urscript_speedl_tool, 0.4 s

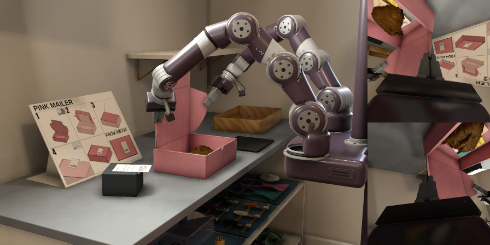R 93 291 1901, -66 72 -21, 32 2 -95, 2. L -91 293 1567, -15 70 70, -98 -1 -21, 6. Base. Camera 1303, 0 19 98, 100 0 0

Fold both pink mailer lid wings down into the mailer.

speedl(in_tool([0.006, 0.069, 0.006, 0.71, -0.11, 0.60]), a=5) # right
rq_move(255) # right
speedl(in_tool([0.006, -0.069, 0.007, -0.70, -0.11, -0.59]), a=5) # left
rq_move(255) # left
set_base([0.000, 0.000, 0.000])
